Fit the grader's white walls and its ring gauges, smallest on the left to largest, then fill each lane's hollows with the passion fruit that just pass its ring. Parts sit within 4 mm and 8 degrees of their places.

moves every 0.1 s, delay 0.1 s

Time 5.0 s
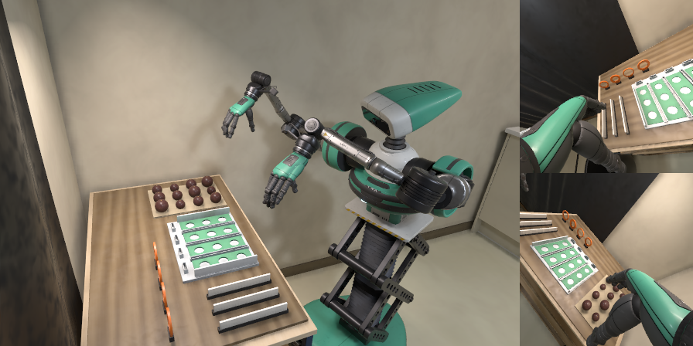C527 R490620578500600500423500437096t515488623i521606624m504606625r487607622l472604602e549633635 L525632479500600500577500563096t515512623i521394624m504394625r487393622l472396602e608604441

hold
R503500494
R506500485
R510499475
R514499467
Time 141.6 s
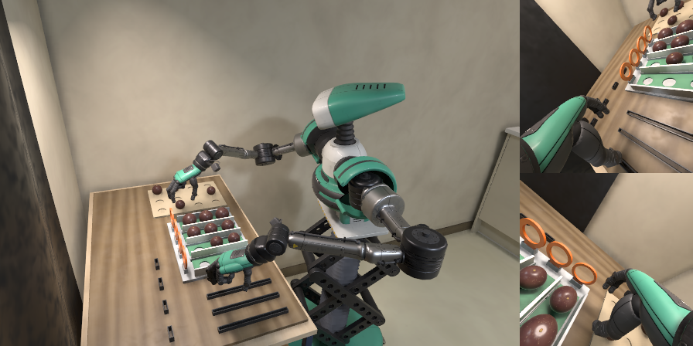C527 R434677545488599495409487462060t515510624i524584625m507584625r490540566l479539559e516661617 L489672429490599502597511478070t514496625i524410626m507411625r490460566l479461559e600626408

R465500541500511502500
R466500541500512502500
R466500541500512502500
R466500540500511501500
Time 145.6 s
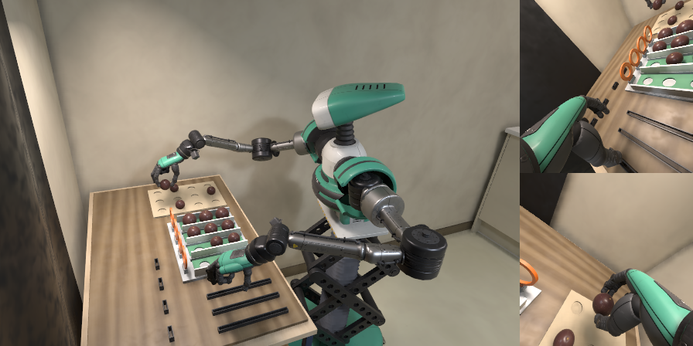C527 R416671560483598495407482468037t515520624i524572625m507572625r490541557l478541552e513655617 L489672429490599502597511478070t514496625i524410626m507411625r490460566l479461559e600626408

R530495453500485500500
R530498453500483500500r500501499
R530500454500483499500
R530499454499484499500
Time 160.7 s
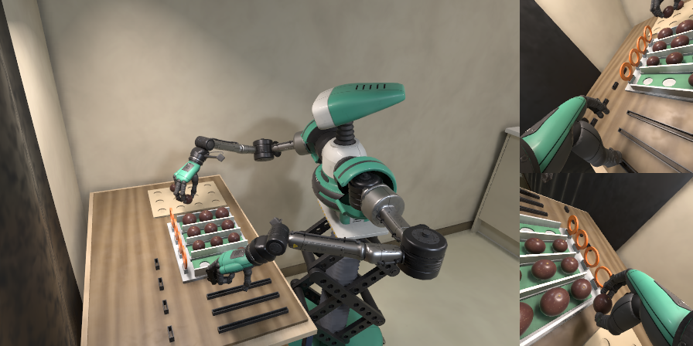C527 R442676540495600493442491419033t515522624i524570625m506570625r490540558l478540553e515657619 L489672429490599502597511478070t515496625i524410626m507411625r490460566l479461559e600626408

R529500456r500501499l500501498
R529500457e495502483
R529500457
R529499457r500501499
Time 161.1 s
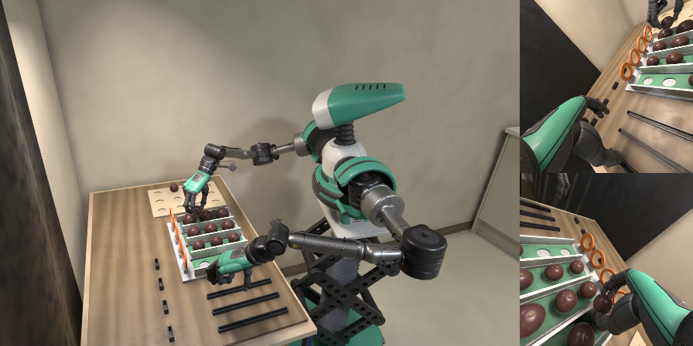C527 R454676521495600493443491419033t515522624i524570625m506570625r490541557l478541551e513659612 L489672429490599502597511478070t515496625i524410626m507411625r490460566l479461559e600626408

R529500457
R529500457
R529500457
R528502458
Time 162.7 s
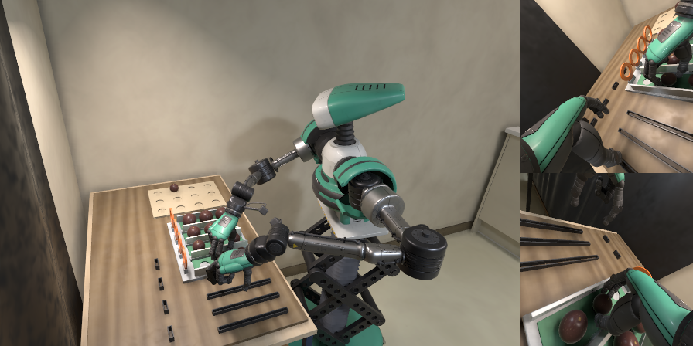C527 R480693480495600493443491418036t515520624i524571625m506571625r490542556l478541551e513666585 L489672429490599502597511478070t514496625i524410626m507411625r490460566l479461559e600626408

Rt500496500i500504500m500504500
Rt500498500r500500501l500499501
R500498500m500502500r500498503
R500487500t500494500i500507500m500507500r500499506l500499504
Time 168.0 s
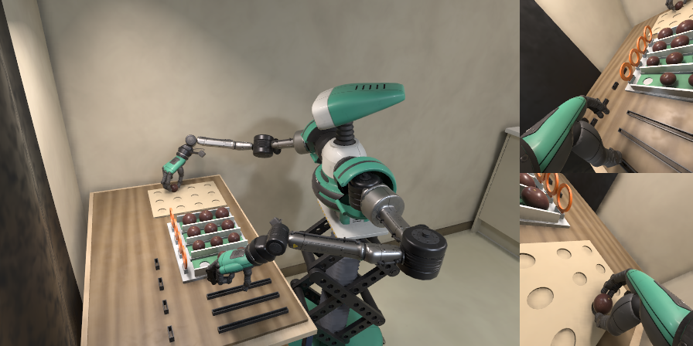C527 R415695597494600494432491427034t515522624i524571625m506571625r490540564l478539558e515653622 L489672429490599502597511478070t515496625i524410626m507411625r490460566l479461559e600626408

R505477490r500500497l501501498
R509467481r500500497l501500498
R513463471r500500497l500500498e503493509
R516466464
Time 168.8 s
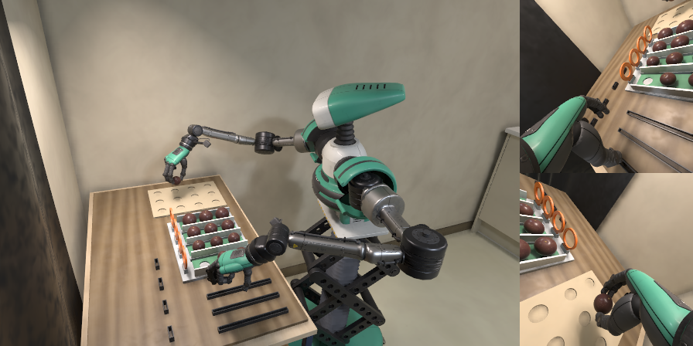C527 R424675575494600494432491427033t515523624i524570625m506571625r490541558l479540553e516651626 L489672429490599502597511478070t514496625i524410626m507411625r490460566l479461559e600626408

R521498452r500501499l500501499
R521500452
R521500451
R521500451t501510498r499501499l500501499
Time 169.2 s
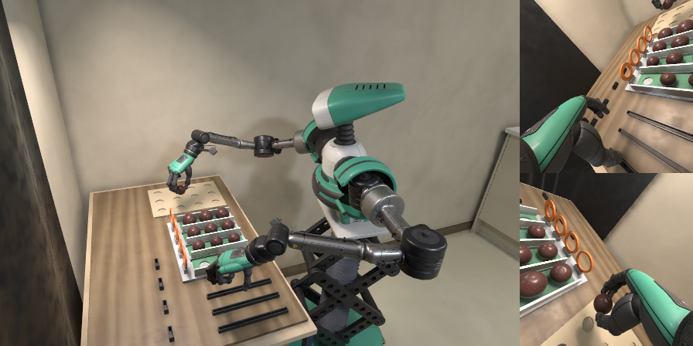C527 R433674553494600494432491427033t515523624i524570625m506571625r490541557l478541552e515654622 L489672429490599502597511478070t514496625i524410626m507411625r490460566l479461559e600626408

R521499452e493501482
R521499452e492500481
R521499452
R521500452
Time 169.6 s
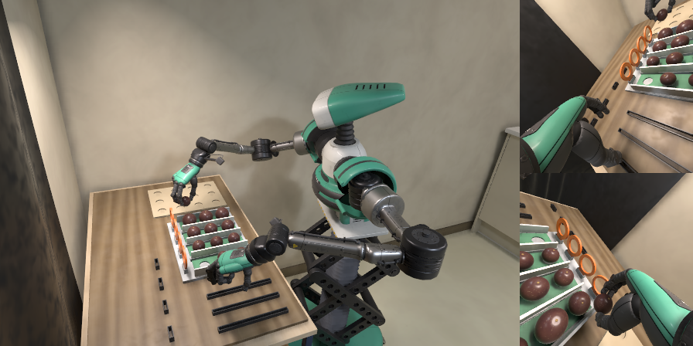C527 R440674535494600494433492427033t515523624i524570625m506571625r490542556l478542551e512655614 L489672429490599502597511478070t514496625i524410626m507411625r490460566l479461559e600626408

R521499452
R522500452
R522500451
R521500451
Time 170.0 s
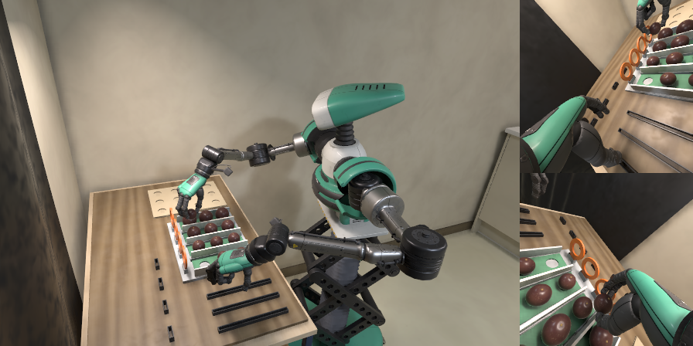C527 R450674511494600494433492427033t515523624i524570625m506571625r490542556l478542551e509656601 L489672429490599502597511478070t514496625i524410626m507411625r490460566l479461559e600626408

R521501452
R519506456
R518512460499499500500
R517517463
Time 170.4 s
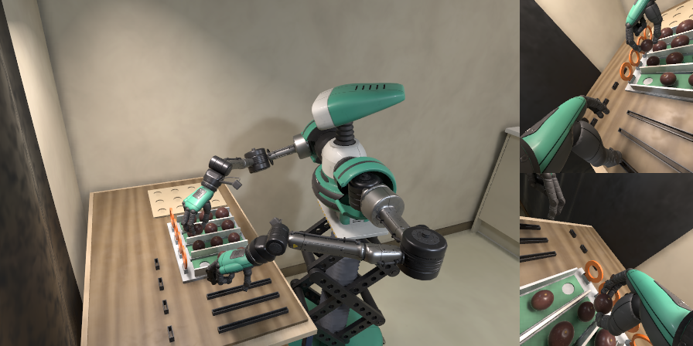C527 R458676490494600494433492427033t515523624i524570625m506570625r490542556l478542551e508655586 L489672429490599502597511478070t514496625i524410626m507411625r490460566l479461559e600626408

R515520467e506502476
R511523476e505503483
R507523485
R503524493
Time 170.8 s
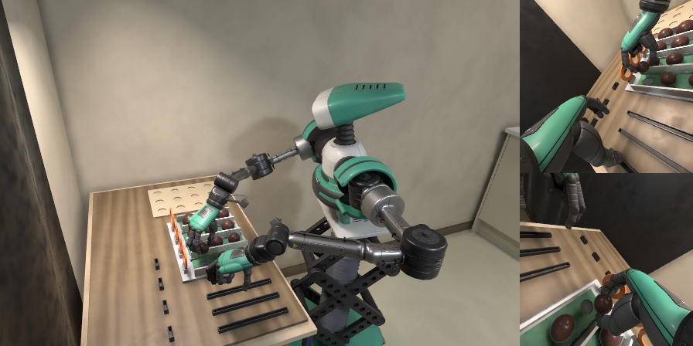C527 R464683477494600494433491426033t515523624i524570625m506570625r490542556l478542551e510657576 L489672429490599502597511478070t514496625i524410626m507411625r490460566l479461559e600626408

R501520498500500501500t501507499i500495499m500496499r500501500
R500514501t500502500i500498500m500499500r500501500
Rt500499500i500501500m500501500r500499500
R500501500t500499500i500502500m500502500r500499500
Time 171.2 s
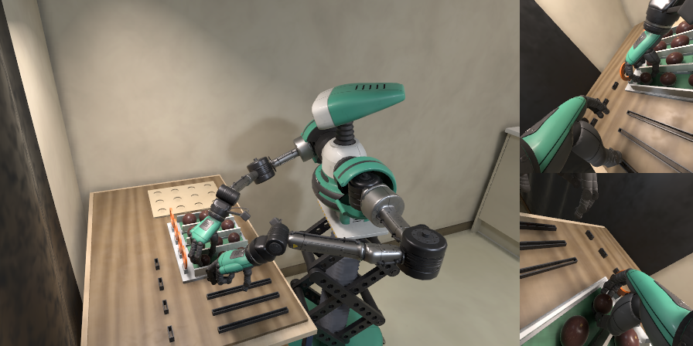C527 R465693474494600494433491426034t515522624i524570625m506571625r490543556l478542551e512660575 L489672429490599502597511478070t514496625i524410626m507411625r490460566l479461559e600626408

R500500500t500499500i500502500m500502500
Rt500498500i500503500m500502500
Rt500497500m500503500
Rt500498500i500502500m500503500r500500501l500500501
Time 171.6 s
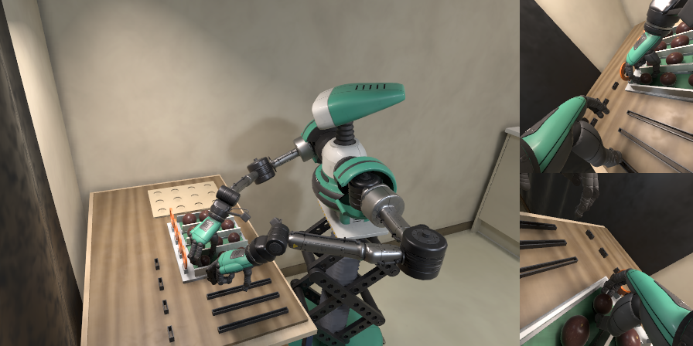C527 R465693474494600494433491426038t515520624i524573625m507573625r490542556l478542551e512660575 L489672429490599502597511478070t514496625i524410626m507411625r490460566l479461559e600626408

Ri500502500r500500503l500498504
R500493500t500496500i500505500m500505500r500499503l500499503
R500482500t500490500i500510500m500510500r500499507l501498505
R501469500t501485500i500514500m500514500r500499505l501500503
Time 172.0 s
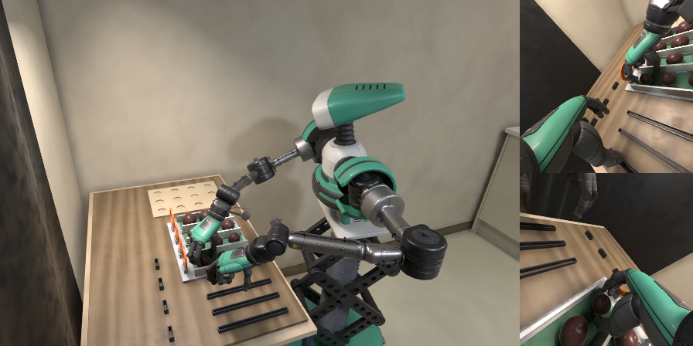C527 R465691474494600494433491426047t514516624i524578625m507578625r490541559l478540554e511660575 L489672429490599502597511478070t514496625i524410626m507411625r490460566l479461559e600626408

R501458501t501485500i500515500m500514500l500500503
R501451501r500500502l500500502e491476497
R501449502t500495500r500500502e488467500
R503454511r500500502e489471509
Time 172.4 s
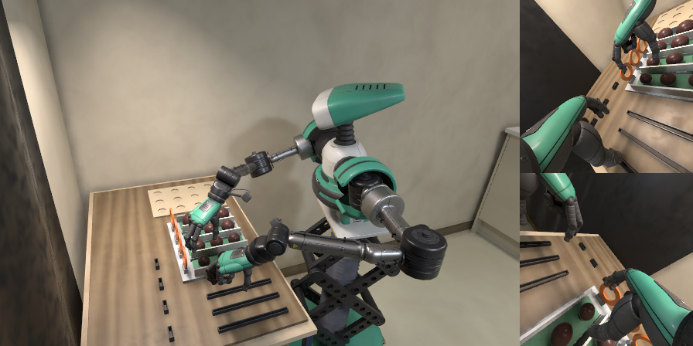C527 R465673474493600493433491426078t515501624i524594625m507593626r490540564l478540558e509653574 L489672429490599502597511478070t514496625i524410626m507411625r490460566l479461559e600626408

R506462526l501500501
R510474538
R512489546
R511500543l500499501
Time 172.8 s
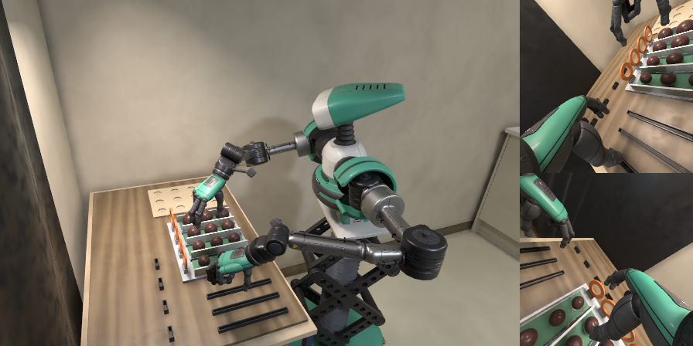C527 R469658486493600493433490426080t515499624i524594625m507594625r490540566l479540559e505645582 L489672429490599502597511478070t514496625i524410626m507411625r490460566l479461559e600626408

R507506532
R504508518
R502505507
hold
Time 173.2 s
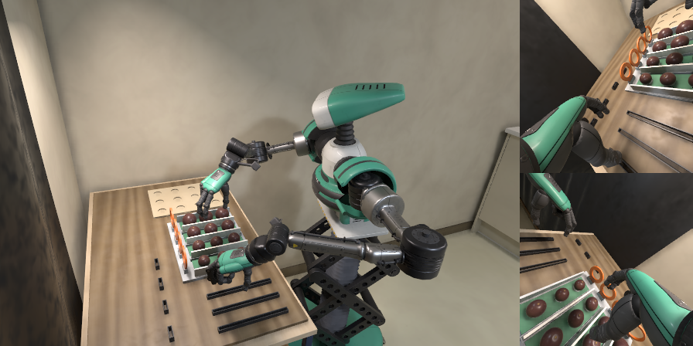C527 R472661498493600493433491426080t515499624i524594625m507594625r490540566l478539560e506650595 L489672429490599502597511478070t514496625i524410626m507411625r490460566l479461559e600626408

hold
hold
hold
hold
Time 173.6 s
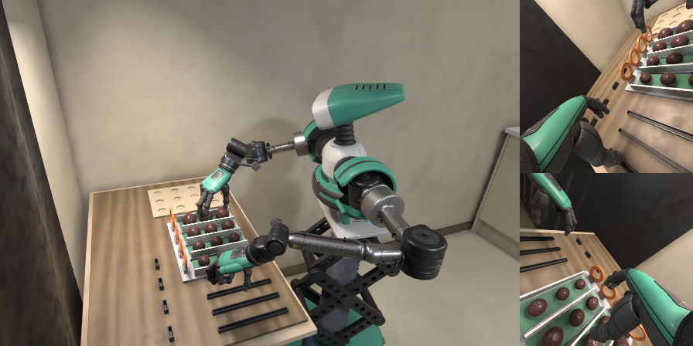C527 R472661498494600494433491426080t515499624i524594625m507594625r490540566l478539560e506650595 L489672429490599502597511478070t514496625i524410626m507411625r490460566l479461559e600626408

hold
hold
hold
hold
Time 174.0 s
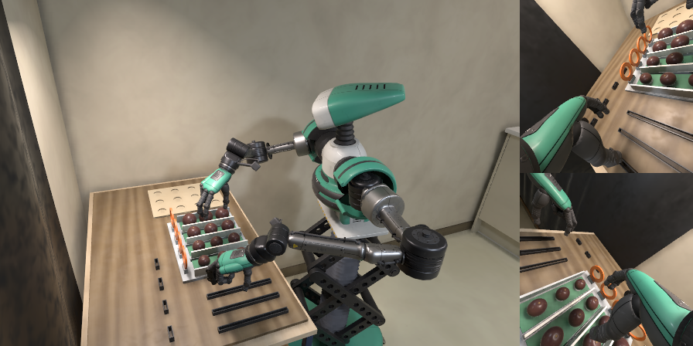C527 R472661498494600494433491426080t515499624i524594625m507594625r490540566l478539560e506650595 L489672429490599502597511478070t514496625i524410626m507411625r490460566l479461559e600626408

done
